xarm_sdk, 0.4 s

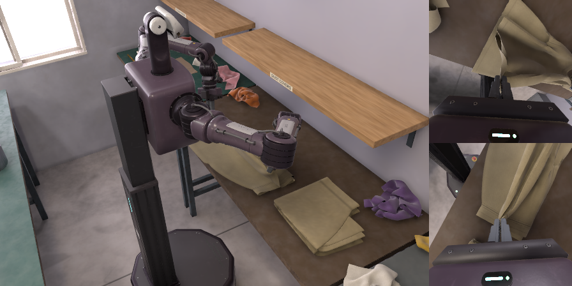R 375 -204 103, -8 33 -94, 83 55 12, 3. L 322 217 157, -17 -30 -94, 45 -87 20, 3. Base. Camera -330 -1257 1176, 33 73 -59, 89 -45 -7
right.set_servo_cartesian([374.9, -204.3, 102.7, 172.6, -18.8, 125.9])
right.set_gripper_position(22)
left.set_servo_cartesian([321.9, 217.5, 157.2, 167.9, 16.2, 23.7])
left.set_gripper_position(26)
base.move(0.0, 0.0, 0.0)

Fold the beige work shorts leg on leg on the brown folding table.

right.set_servo_cartesian([397.6, -206.5, 125.7, 165.5, -19.1, 120.8])
right.set_gripper_position(2)
left.set_servo_cartesian([360.9, 217.3, 196.8, 161.3, 14.6, 35.1])
left.set_gripper_position(0)
base.move(0.0, 0.1, 0.0)
